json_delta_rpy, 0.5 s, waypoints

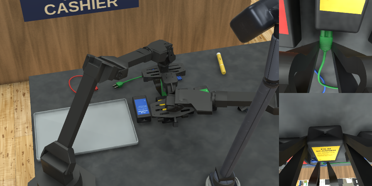R 319 108 845, 52 6 -85, -10 99 1, 50. L 448 108 842, 3 -1 -100, -11 99 -1, 17. Camera -804 311 1957, 75 -7 -66, -11 -99 -2

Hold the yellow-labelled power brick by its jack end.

{"right": {"position": {"x": -5.4, "y": -1.8, "z": -8.1}, "rotation": {"roll": -0.5, "pitch": 0.8, "yaw": -0.1}, "grip": 0.60}, "left": {"position": {"x": -10.9, "y": -0.4, "z": -0.5}, "rotation": {"roll": -0.1, "pitch": 0.7, "yaw": -0.4}, "grip": 0.11}}
